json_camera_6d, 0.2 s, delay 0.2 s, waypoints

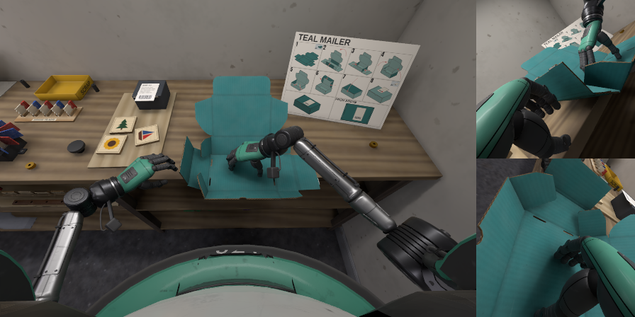R 25 41 655, -1 56 83, -96 -24 15, 83, tips 15 -4 124, 21 95 125, 5 93 124, -12 97 122, -28 97 106. L -222 53 606, 45 10 89, -57 80 19, 41, tips 15 -18 125, 21 -75 126, 4 -75 126, -13 -75 122, -28 -78 109. Base. Head -1 55. Camera 1438, 0 -57 -82
{"right": {"position": [0.025, 0.041, 0.655], "rotation": [-0.285, 0.792, -0.540, -0.958, -0.240, 0.153], "gripper": 0.083, "thumb": [0.015, -0.004, 0.124], "index": [0.021, 0.095, 0.125], "middle": [0.005, 0.093, 0.124], "ring": [-0.012, 0.097, 0.122], "little": [-0.028, 0.097, 0.106]}, "left": {"position": [-0.222, 0.053, 0.606], "rotation": [0.691, 0.592, -0.416, -0.568, 0.800, 0.195], "gripper": 0.041, "thumb": [0.015, -0.018, 0.125], "index": [0.021, -0.075, 0.126], "middle": [0.004, -0.075, 0.126], "ring": [-0.013, -0.075, 0.122], "little": [-0.028, -0.078, 0.109]}, "base": [0.000, 0.000, 0.000], "head": [-0.020, 0.955]}

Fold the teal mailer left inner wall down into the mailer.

{"right": {"position": [0.028, 0.049, 0.665], "rotation": [-0.285, 0.788, -0.546, -0.959, -0.237, 0.159], "gripper": 0.082, "thumb": [0.015, -0.002, 0.124], "index": [0.021, 0.095, 0.125], "middle": [0.004, 0.095, 0.125], "ring": [-0.013, 0.097, 0.122], "little": [-0.028, 0.097, 0.106]}, "left": {"position": [-0.217, 0.048, 0.612], "rotation": [0.675, 0.601, -0.429, -0.568, 0.794, 0.218], "gripper": 0.041, "thumb": [0.015, -0.019, 0.124], "index": [0.021, -0.074, 0.125], "middle": [0.004, -0.075, 0.126], "ring": [-0.013, -0.076, 0.122], "little": [-0.028, -0.078, 0.109]}, "base": [0.000, 0.000, 0.000], "head": [-0.020, 0.955]}
